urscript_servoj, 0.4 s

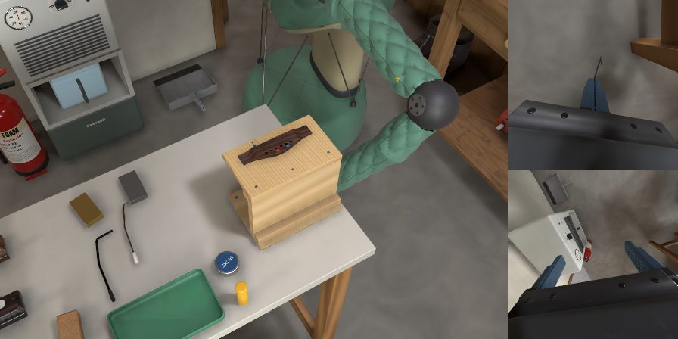R joints 118 21 -82 79 -67 111 -116, 767 2 1139, 0 0 -100, 0 100 0, 110. L joints 51 95 -116 115 50 -32 -73, 262 647 260, 0 0 -100, 90 -43 0, 1. Torso joints 362. Camera 726 1457 1867, -18 -55 -81, -93 36 -3
servoj([2.0555, 0.3645, -1.4368, 1.3724, -1.1649, 1.9394, -2.0264]) # right
rq_move(0) # right
servoj([0.8849, 1.6531, -2.0227, 2.0019, 0.8811, -0.5630, -1.2815]) # left
rq_move(254) # left
set_torso([0.362])

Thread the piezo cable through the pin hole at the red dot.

servoj([2.0545, 0.3635, -1.4375, 1.3710, -1.1659, 1.9389, -2.0274]) # right
servoj([0.9370, 1.7619, -2.0134, 2.0983, 0.9397, -0.6253, -1.3725]) # left
rq_move(255) # left
